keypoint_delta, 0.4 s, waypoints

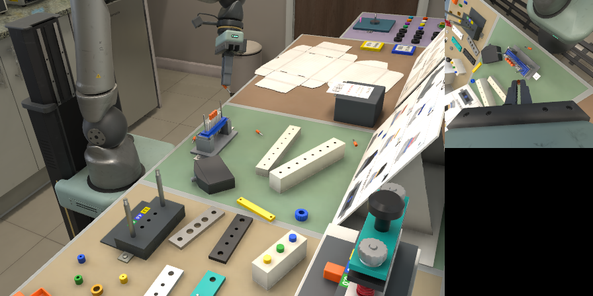R -17 477 1075, -12 86 -49, -27 45 85, 6. Camera 623, -3 54 84, 100 6 0

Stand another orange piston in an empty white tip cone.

R505499492480493498474485485
